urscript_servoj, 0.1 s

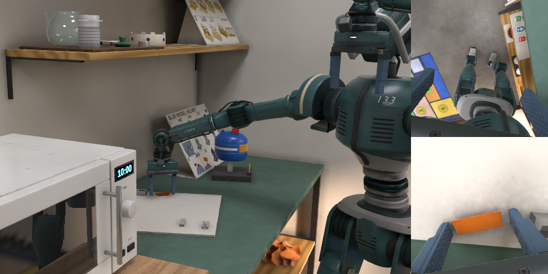R joints 36 73 -50 40 -88 71 -106, 330 -711 23, 0 1 -100, 92 -39 -1, 72. L joints 153 30 -111 97 -36 99 -119, 332 118 508, 0 0 -100, 0 -100 0, 110. Torso joints 492. Base. Camera 1262 796 619, -59 -78 -21, -80 60 2
servoj([0.6229, 1.2751, -0.8802, 0.6984, -1.5415, 1.2475, -1.8451]) # right
rq_move(88) # right
servoj([2.6756, 0.5288, -1.9339, 1.6974, -0.6277, 1.7328, -2.0732]) # left
rq_move(0) # left
set_torso([0.492])
set_base([0.000, 0.000, 0.0000])

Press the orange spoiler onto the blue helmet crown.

servoj([0.6167, 1.2751, -0.8802, 0.7030, -1.5387, 1.2421, -1.8418]) # right
rq_move(180) # right
servoj([2.6762, 0.5293, -1.9337, 1.6982, -0.6273, 1.7328, -2.0727]) # left
